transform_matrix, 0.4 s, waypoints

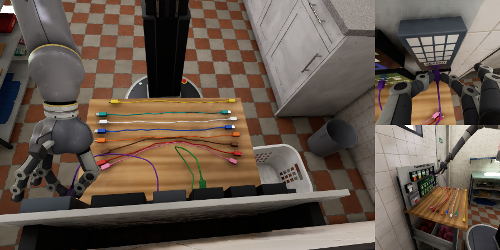R 728 -316 1035, 68 -12 -73, -22 -98 -4, 10, tips 0 -19 175, 30 94 177, 0 14 177, -30 94 177. Camera 863 -119 1565, -45 17 -88, 15 98 11
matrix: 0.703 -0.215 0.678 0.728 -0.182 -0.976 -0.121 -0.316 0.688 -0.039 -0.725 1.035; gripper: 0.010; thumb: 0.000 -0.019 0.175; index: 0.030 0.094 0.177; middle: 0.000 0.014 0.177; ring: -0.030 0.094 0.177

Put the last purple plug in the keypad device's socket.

matrix: 0.701 -0.216 0.679 0.737 -0.182 -0.976 -0.123 -0.317 0.689 -0.037 -0.724 1.033; gripper: 0.000; thumb: 0.000 -0.001 0.167; middle: 0.000 -0.013 0.164
